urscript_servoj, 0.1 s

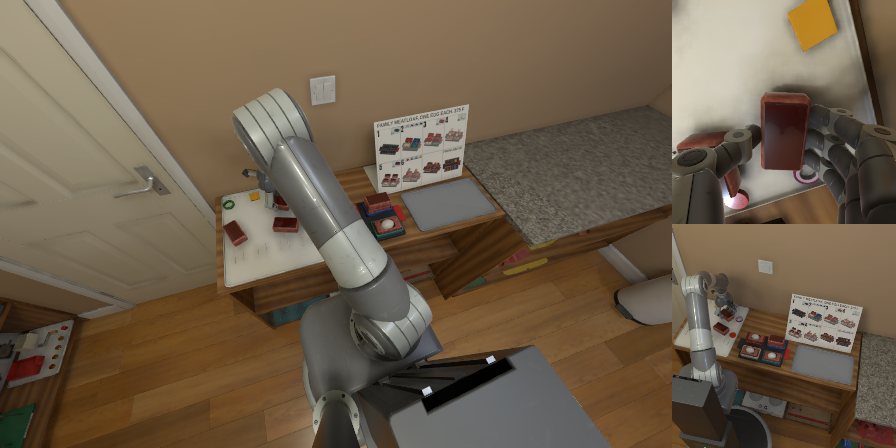R joints -24 46 -14 88 -1 55 21, 658 149 43, 0 0 -100, 86 -52 0, 50, tips 0 -37 176, 30 36 178, 0 35 178, -30 35 178. Torso joints 793. Base. Camera 7 133 789, 51 -19 -84, -34 -94 0
servoj([-0.4126, 0.8053, -0.2410, 1.5416, -0.0152, 0.9576, 0.3686])
rq_move(172)
set_thumb([0.000, -0.037, 0.176])
set_index([0.030, 0.036, 0.178])
set_middle([0.000, 0.035, 0.178])
set_ring([-0.030, 0.035, 0.178])
set_torso([0.793])
set_base([0.000, 0.000, 0.0000])

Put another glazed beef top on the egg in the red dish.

servoj([-0.4135, 0.7709, -0.2476, 1.5488, -0.0324, 0.9897, 0.3591])
rq_move(197)
set_thumb([0.000, -0.030, 0.174])
set_index([0.030, 0.031, 0.177])
set_middle([0.000, 0.031, 0.177])
set_ring([-0.030, 0.031, 0.177])
set_base([0.000, 0.000, 0.0005])
